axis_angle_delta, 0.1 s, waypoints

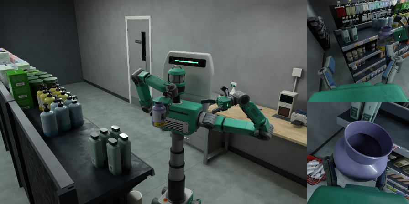R 466 112 553, 86 5 -50, 6 -100 0, 84. L 393 389 646, 75 -65 -14, -64 -76 7, 116. Base. Camera 1520 826 1109, -77 -54 -34, -57 82 -1

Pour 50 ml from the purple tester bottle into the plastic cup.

right position: -0.1 0.3 0.1; rotation: 0.12 -0.99 -0.04 0.2; gripper: 7.4
left position: -0.1 0.3 0.0; rotation: -0.77 -0.61 0.20 0.1
base: 0.3 2.1 4.5
